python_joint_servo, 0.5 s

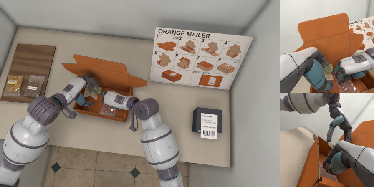R joints 57 20 -30 85 79 -61 -51, 788 14 916, 18 42 -89, 26 85 46, 0, tips 20 54 152, 31 63 155, 7 62 153. L joints 57 23 -26 106 32 -78 38, 790 70 1011, 10 -36 -93, -99 5 -13, 62, tips 22 -17 153, 30 -100 154, 6 -99 154. Torso joints 497. Base. Camera 533 -183 1895, 31 4 -95, 12 -99 0
right.servo_j([0.990, 0.356, -0.518, 1.485, 1.387, -1.058, -0.895])
right.gripper.move(0.000)
right.move_thumb(0.020, 0.054, 0.152)
right.move_index(0.031, 0.063, 0.155)
right.move_middle(0.007, 0.062, 0.153)
left.servo_j([0.990, 0.404, -0.459, 1.849, 0.558, -1.355, 0.671])
left.gripper.move(0.062)
left.move_thumb(0.022, -0.017, 0.153)
left.move_index(0.030, -0.100, 0.154)
left.move_middle(0.006, -0.099, 0.154)
torso.move(0.497)
base.move(0.000, 0.000, 0.000)

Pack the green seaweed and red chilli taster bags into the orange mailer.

right.move_thumb(0.025, 0.082, 0.138)
right.move_index(0.029, 0.042, 0.145)
right.move_middle(0.007, 0.054, 0.149)
left.move_thumb(0.022, -0.016, 0.153)
left.move_middle(0.005, -0.099, 0.155)
